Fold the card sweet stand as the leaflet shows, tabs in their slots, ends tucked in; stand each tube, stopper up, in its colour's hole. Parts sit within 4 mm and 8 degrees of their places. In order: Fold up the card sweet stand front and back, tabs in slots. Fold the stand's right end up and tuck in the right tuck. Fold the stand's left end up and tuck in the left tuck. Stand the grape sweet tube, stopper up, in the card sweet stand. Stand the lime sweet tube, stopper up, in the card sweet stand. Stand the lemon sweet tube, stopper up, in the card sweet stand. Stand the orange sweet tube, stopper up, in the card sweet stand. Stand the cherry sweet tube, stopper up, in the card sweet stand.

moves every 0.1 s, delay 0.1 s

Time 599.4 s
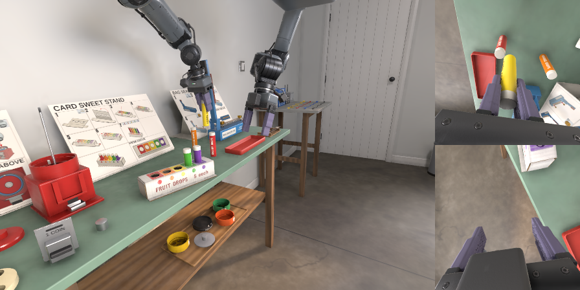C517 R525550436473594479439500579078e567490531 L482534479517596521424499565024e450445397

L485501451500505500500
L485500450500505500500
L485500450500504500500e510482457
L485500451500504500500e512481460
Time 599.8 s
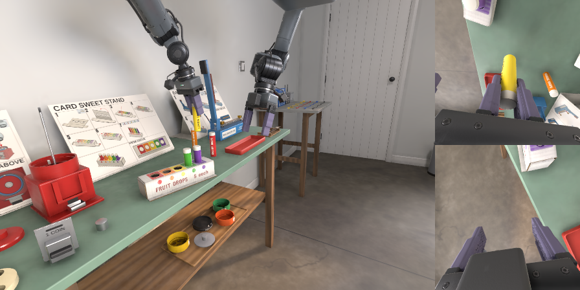C517 R525550436473594479439500579078e567490531 L475534458519596520429500570024e453440376

L484500451500505500500e514481462
L485500451500505499500
L485501452500505500500
L486505454499505500500
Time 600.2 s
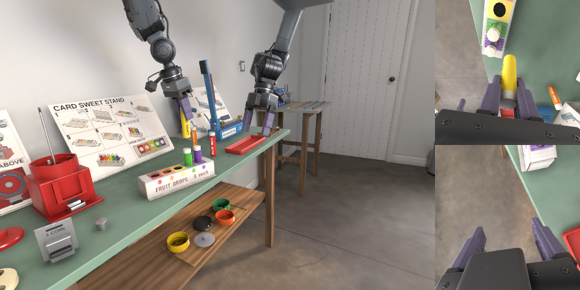C517 R525550436473594479439500579078e567490531 L468534436521596519434500575024e458431359

L488512459499504500500
L492523475
L497531491
L499531500
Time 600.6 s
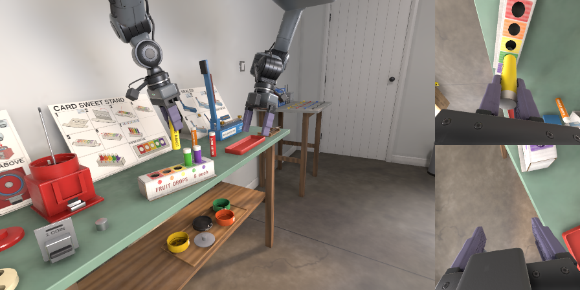C517 R525550436473594479439500579078e567490531 L463538420522596517438500579024e464429351

L500525501
L500514500
hold
hold
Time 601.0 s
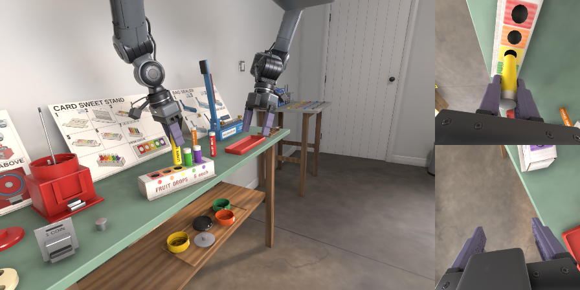C517 R525550436473594479439500579078e567490531 L463551419522596517438500579024e462434354

hold
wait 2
L499506500
L499512499
L500514500
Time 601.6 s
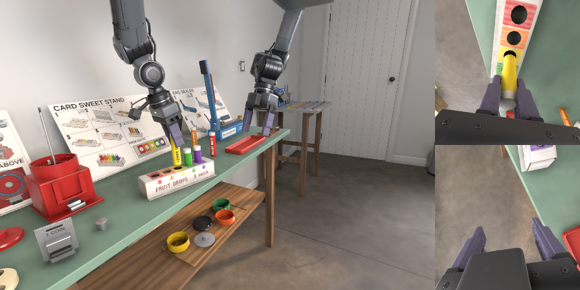C517 R525550436473594479439500579078e567490531 L462552419521596517438500579024e462435355

L500514500
L500519500
L500523500
L501522500e497510511
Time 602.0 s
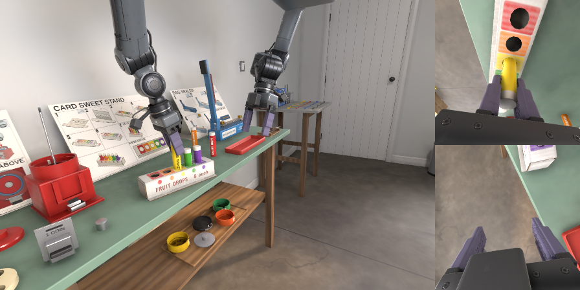C517 R525550436473594479439500579078e567490531 L462559419522596517438500579024e462439358

L500518500
L499510500
hold
hold
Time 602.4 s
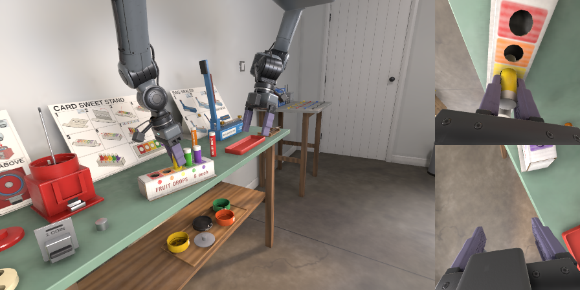C517 R525550436473594479439500579078e567489531 L462567419522596517438500579024e461442361

hold
hold
L500500500500500500528
hold
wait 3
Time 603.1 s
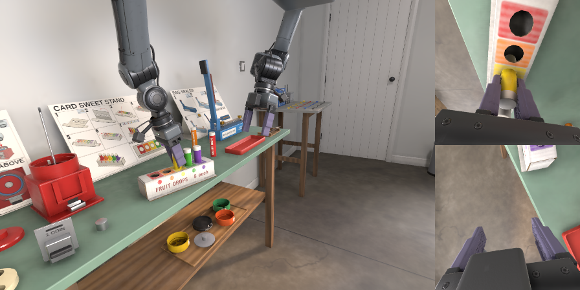C517 R525550436473594479439500579078e567489531 L462567419521596517438500579031e461442361

hold
L500498500
L500490500
L500480500
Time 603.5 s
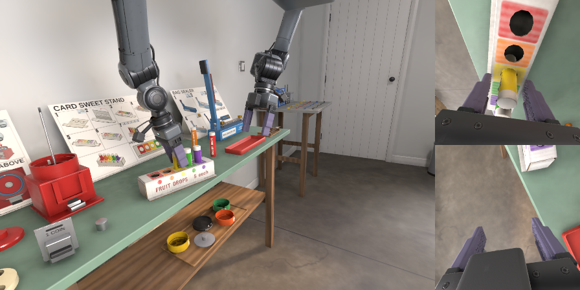C517 R525550436473594479439500579078e567489531 L462566419521596517438500579052e461442361

L500470503
L500466511
L500477527
L501491541
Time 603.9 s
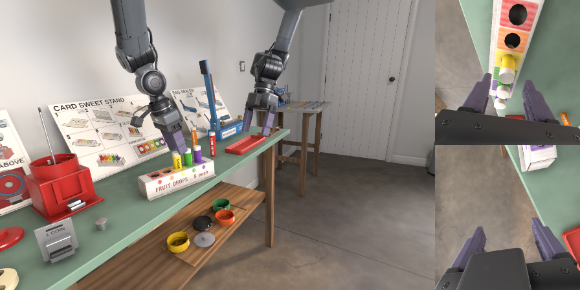C517 R525550436473594479439500579078e567489531 L462555421521596517438500579052e461436357

L502498550
L501500550e485513537
L501500549e486511539
L502500549
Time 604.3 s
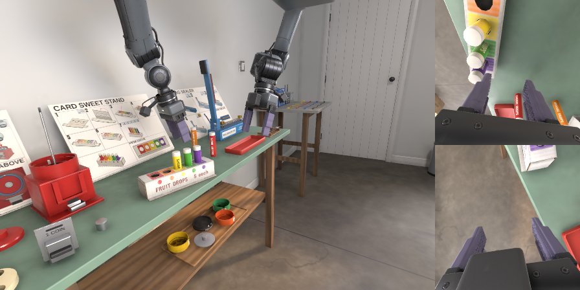C517 R525550436473594479439500579078e567489531 L463552441521596517438500579052e456441370

L502500550
L502500550
L501500549
L501501549
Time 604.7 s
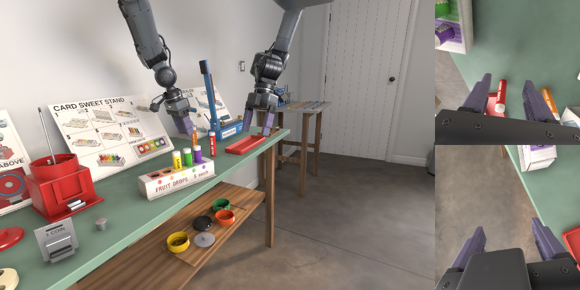C517 R525550436473594479439500579078e567489531 L464552463522596517438500579052e452447388

L502500549
L502500550e501504546
L501500549e503502547
L501500547
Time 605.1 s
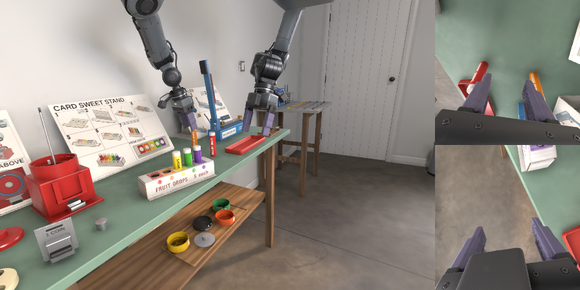C517 R525550436473594479439500579078e567489531 L466552485522596517438500579052e453450408

L501500543
L501500538
L501500529
L501500520
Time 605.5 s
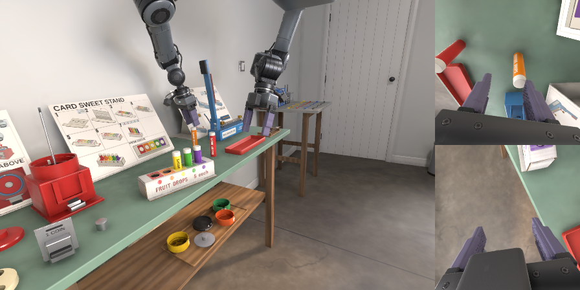C517 R525550436473594479439500579078e567490531 L466553502522596517438500579052e457451427

L500500510
hold
hold
hold
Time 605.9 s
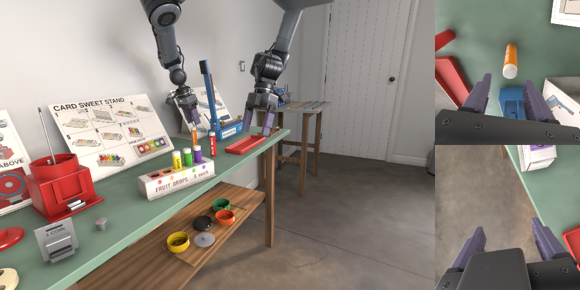C517 R525550436473594479439500579078e567490531 L467552510522596517438500579052e459451433

hold
hold
hold
L500501499
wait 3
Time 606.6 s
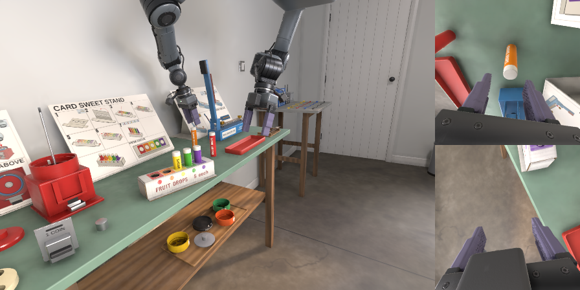C517 R525550436473594479439500579078e567490531 L467553509522596517438500579052e459451433

L500508500
L500518501
L500525501
L500527502
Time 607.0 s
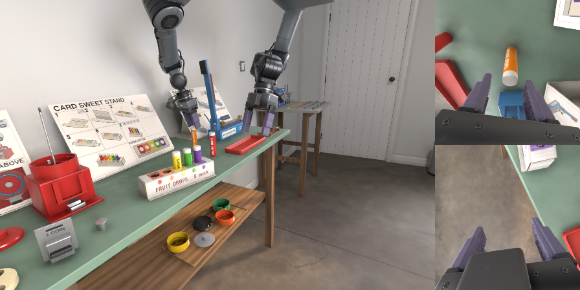C517 R525550436473594479439500579078e567490531 L467558509522596517438500579052e461453434

L500523501
L500517501
L499509500
hold
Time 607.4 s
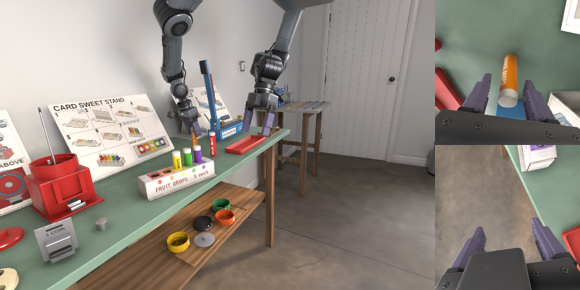C517 R525550436473594479439500579078e567490531 L467567510522596517438500579052e466457439

hold
hold
L500500500500500500467
hold
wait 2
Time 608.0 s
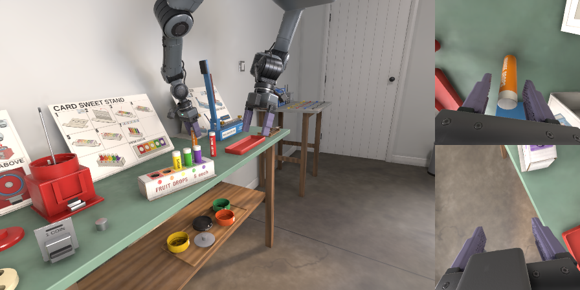C517 R525550436473594479439500579078e567490531 L467567510522596517438500579052e467458439

hold
hold
hold
hold
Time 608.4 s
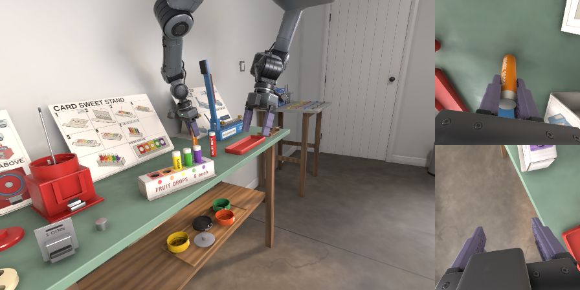C517 R525550436473594479439500579078e567490531 L467567510522596517438500579024e467458439

L500498500
L500487500
L499475500
L499462500
L500455500e480478484
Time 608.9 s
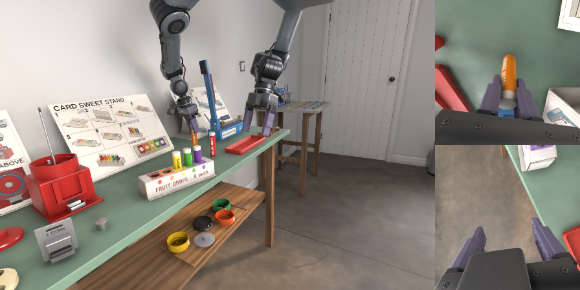C517 R525550436473594479439500579078e567490531 L467563510521596517438500579024e463455436

L500451499e481477486
L500452496e483478484
L499463481e484483473
L497477465e485489461
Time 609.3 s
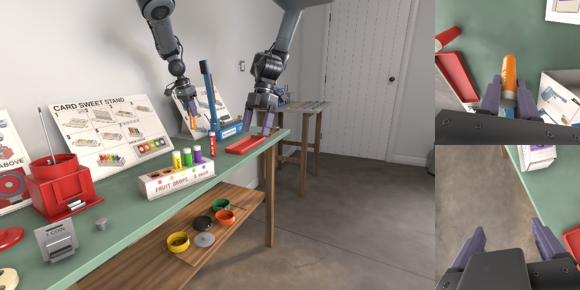C517 R525550436473594479439500579078e567490531 L466541509521596517438500579024e455446429

L495490454
L495497451
L495500450
L495501450
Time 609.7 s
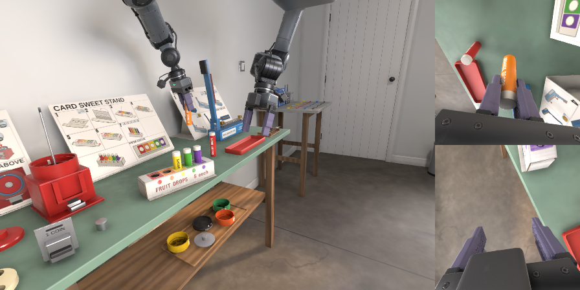C517 R525550436473594479439500579078e567490531 L464534491521596517438500579024e449443410

L495501450
L495500450
L495500449
L495500449e508487456
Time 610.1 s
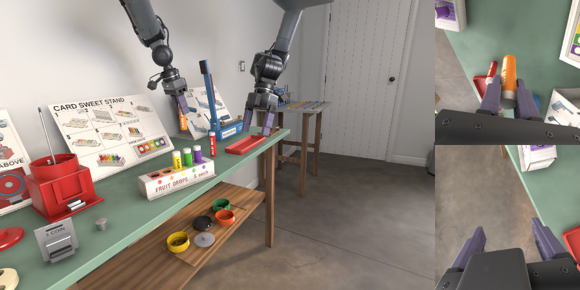C517 R525550436473594479439500579078e567490531 L462535471521596517438500579024e449440389

L495500450e510485458
L494500450
L495500450
L495500450
